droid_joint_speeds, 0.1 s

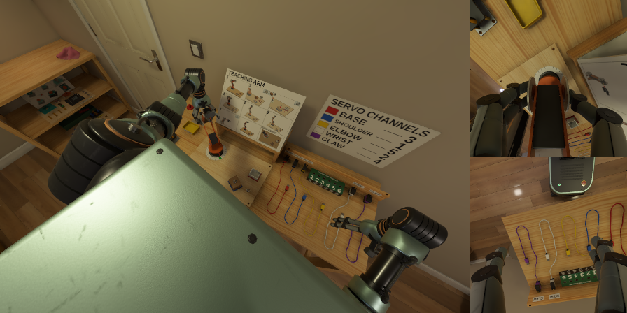R joints 5 0 107 0 -112 -90, 434 -237 221, 0 0 -100, 0 100 0, 126, tips 0 -75 146, 12 74 147, -12 74 147. L joints 31 42 45 40 -91 127, 475 590 207, -5 -13 -99, 91 -41 0, 48, tips 0 33 145, 12 -33 146, -12 -31 146. Torso joints 945. Base. Camera 106 47 879, 38 34 -86, 66 -75 0

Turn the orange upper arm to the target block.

[-0.01, 0.04, 0.01, 0.05, 0.01, 0.02, 0.00, 0.000, 0.000, 0.000, 0.000, 0.000, 0.000, 0.000, 0.000, 0.000, -0.79, 0.15, 1.35, 0.06, -0.01, 0.83, 0.74, 0.000, 0.000, 0.000, 0.000, 0.000, 0.000, 0.000, 0.000, 0.000, 0.000, 0.000, 0.000, 0.00]
